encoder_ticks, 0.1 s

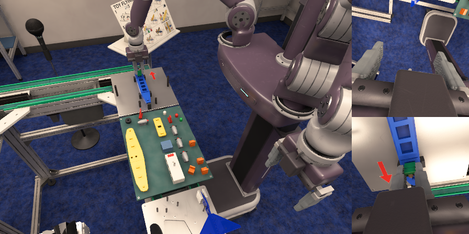R joints 27 46 22 89 0 23 -117, 428 -377 1008, 0 0 -100, 100 -1 0, 19. L joints 48 4 8 126 0 42 -48, 252 398 1235, 0 0 -100, 0 -100 0, 94. Torso joints 905. Base. Camera 563 522 1685, -23 -62 -75, -95 32 3
2357,2569,2295,3065,2051,2310,720,19,2591,2092,2134,3486,2048,2529,1505,94,905,0,0,2048

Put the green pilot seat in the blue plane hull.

2357,2576,2296,3060,2051,2307,719,9,2591,2092,2134,3486,2048,2529,1505,94,905,0,0,2048
